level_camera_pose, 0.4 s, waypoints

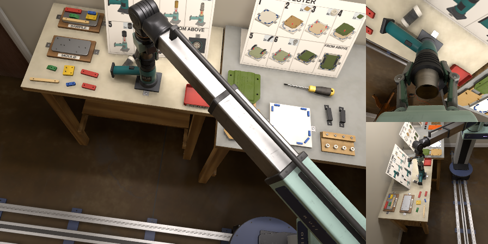R -63 903 632, 0 100 0, 88 0 48, 58. Base. Camera 1860, 7 92 39, 100 -7 0
R484726408500600500588500548058 B500500500

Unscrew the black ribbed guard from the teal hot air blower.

R484726408500600500599500516070
